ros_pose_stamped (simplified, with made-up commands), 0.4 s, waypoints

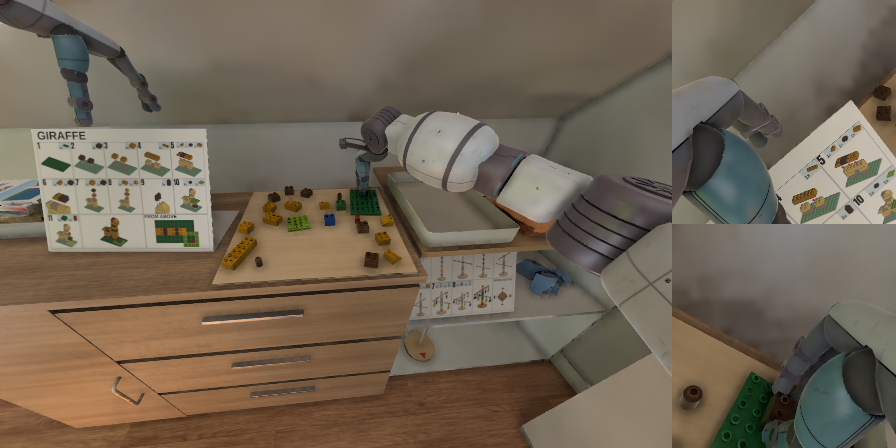R 971 70 888, -1 1 -100, 98 21 0, 25, tips 22 34 153, 30 80 154, 5 80 154. L 666 548 1169, 0 0 -100, -100 0 0, 119, tips 21 14 152, 30 -130 154, 6 -130 154. Base. Camera 260 17 1250, 79 16 -59, 20 -98 0
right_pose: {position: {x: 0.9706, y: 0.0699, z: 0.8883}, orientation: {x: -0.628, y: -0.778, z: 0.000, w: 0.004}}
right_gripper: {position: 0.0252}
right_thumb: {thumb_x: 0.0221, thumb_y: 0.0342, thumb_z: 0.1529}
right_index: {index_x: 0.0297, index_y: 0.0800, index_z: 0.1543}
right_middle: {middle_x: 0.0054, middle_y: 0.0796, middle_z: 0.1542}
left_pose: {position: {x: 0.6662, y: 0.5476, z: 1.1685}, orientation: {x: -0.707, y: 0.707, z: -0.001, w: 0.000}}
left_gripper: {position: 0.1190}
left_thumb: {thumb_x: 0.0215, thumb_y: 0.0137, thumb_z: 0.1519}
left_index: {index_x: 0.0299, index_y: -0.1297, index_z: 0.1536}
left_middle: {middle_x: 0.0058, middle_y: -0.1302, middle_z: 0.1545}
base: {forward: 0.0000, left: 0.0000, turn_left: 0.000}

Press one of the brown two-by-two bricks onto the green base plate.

right_pose: {position: {x: 0.9715, y: 0.0699, z: 0.8837}, orientation: {x: -0.629, y: -0.778, z: -0.002, w: 0.002}}
right_gripper: {position: 0.0102}
right_thumb: {thumb_x: 0.0246, thumb_y: 0.0636, thumb_z: 0.1435}
right_index: {index_x: 0.0293, index_y: 0.0601, index_z: 0.1474}
right_middle: {middle_x: 0.0060, middle_y: 0.0681, middle_z: 0.1498}
left_pose: {position: {x: 0.6680, y: 0.5477, z: 1.1678}, orientation: {x: -0.707, y: 0.707, z: 0.000, w: 0.000}}
base: {forward: 0.0002, left: 0.0001, turn_left: 0.000}
